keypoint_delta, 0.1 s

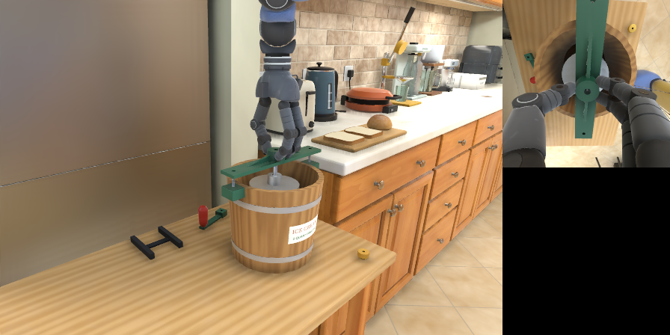R 62 243 812, 2 100 -3, 67 -4 -74, 30, tips 0 -28 176, 15 25 178, -15 26 178. Base. Camera 513, 1 34 94, 100 -2 0

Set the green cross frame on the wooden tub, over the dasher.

R500504500510499488490501510t500522492i500483494m500482494 B500500500
